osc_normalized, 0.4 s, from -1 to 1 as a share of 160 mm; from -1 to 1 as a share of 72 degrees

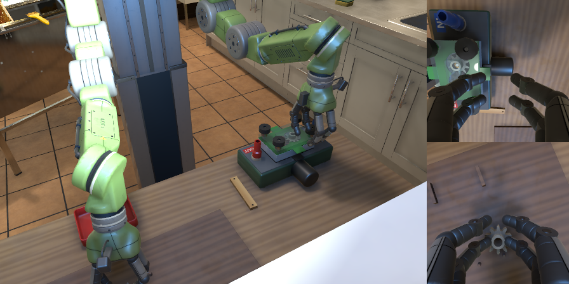R 690 -317 936, 36 -12 -93, -31 -95 0, 13, tips 18 -15 146, 18 14 146, -18 17 147, -18 -17 148. L 544 231 1024, 0 0 -100, 100 0 0, 34, tips 18 25 147, 18 -25 147, -18 -25 147, -18 25 147. Base. Camera 1061 -289 1548, -71 33 -61, 45 89 -3

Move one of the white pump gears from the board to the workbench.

[-0.301, -0.017, 0.054, -0.004, -0.001, -0.217, 0.78, 0.000, 0.000, 0.000, 0.000, 0.000, 0.000, 0.000, -0.006, -0.003, 0.000, 0.013, -0.002, 0.000, 0.000, 0.000, 0.000, 0.000, 0.000, 0.46, 0.000, 0.000, 0.000, 0.000, 0.000, 0.000, 0.000, 0.000, 0.000, 0.000, 0.000, 0.000, 0.000, 0.000, 0.000]
